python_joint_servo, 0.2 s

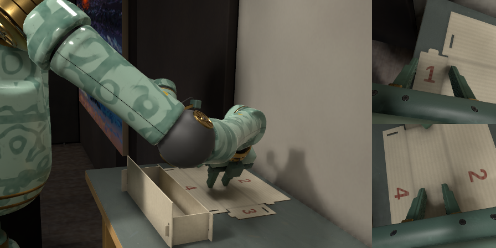R joints 44 36 -51 80 -123 73 -71, 522 -167 877, 16 55 -82, 96 -28 1, 30. L joints 69 9 -91 66 -150 65 36, 583 4 877, 43 -16 -89, -26 -96 5, 60. Torso joints 396. Base. Camera -200 -958 1275, 60 77 -23, 79 -61 3
right.servo_j([0.770, 0.634, -0.887, 1.393, -2.140, 1.273, -1.240])
right.gripper.move(0.030)
left.servo_j([1.206, 0.160, -1.580, 1.153, -2.615, 1.143, 0.626])
left.gripper.move(0.060)
torso.move(0.396)
base.move(0.000, 0.000, 0.000)

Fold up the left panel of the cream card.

right.servo_j([0.767, 0.627, -0.891, 1.382, -2.145, 1.266, -1.243])
left.servo_j([1.207, 0.158, -1.570, 1.153, -2.597, 1.137, 0.616])
left.gripper.move(0.059)
